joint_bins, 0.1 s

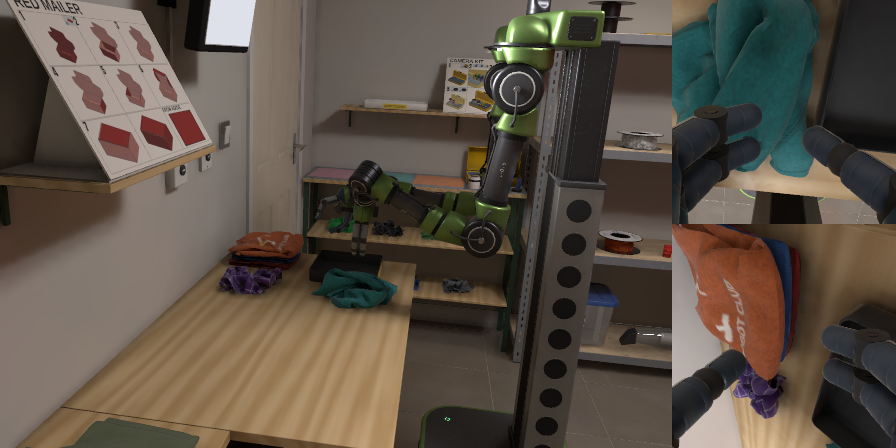R joints 5 -6 103 61 -27 126, 612 -172 131, 63 30 -72, -71 -15 -69, 46, tips 0 -32 145, 12 31 146, -12 31 146. L joints -9 1 115 39 -100 113, 463 93 136, 6 0 -100, 5 -100 0, 24, tips 0 20 143, 12 -22 145, -12 -21 145. Torso joints 655. Base. Camera 251 1793 678, 16 -95 -27, -98 -18 4

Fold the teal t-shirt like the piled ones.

128 128 128 128 128 128 94 128 128 128 128 128 128 128 128 128 125 123 129 128 131 130 74 128 128 128 128 128 128 128 128 128 128 128 128 128
